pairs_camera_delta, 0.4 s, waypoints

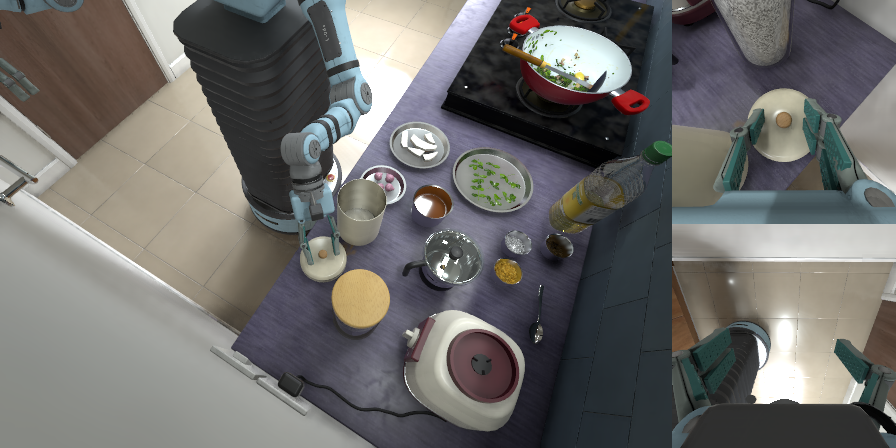R -819 -349 802, 0 45 89, -87 -45 23, 120. L -31 59 711, 16 88 45, -97 23 -12, 50. Camera 715, 0 -45 -89

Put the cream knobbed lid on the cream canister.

R: position x=+0 y=+0 z=+0 | L: position x=+0 y=+0 z=-1 grip=-38
